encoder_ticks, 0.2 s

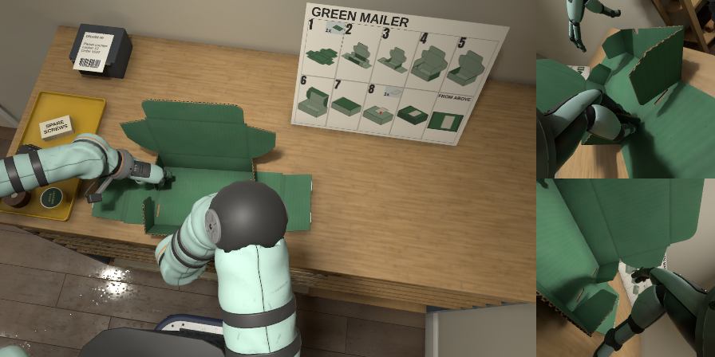R joints 128 17 -131 121 92 -94 159, 434 -121 98, 17 -51 -85, 97 -6 23, 81, tips 13 -27 93, 18 105 94, 3 105 96. L joints 71 53 -78 93 108 -44 -29, 506 102 22, 13 1 -99, -11 99 -1, 0, tips 12 -33 104, 17 -41 105, 2 -43 104. Torso joints 259. Base. Camera 214 -200 950, 34 5 -94, 14 -99 0
3501,2247,554,3429,3095,979,3854,81,13,-27,93,18,105,94,3,105,96,2852,2650,1157,3106,3279,1545,1717,0,12,-33,104,17,-41,105,2,-43,104,259,0,0,2048

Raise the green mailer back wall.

3466,2217,537,3399,3082,977,3878,81,13,-19,99,18,99,98,3,99,100,2850,2647,1157,3101,3283,1543,1713,0,20,-70,80,14,-11,85,4,-32,99,259,0,0,2048
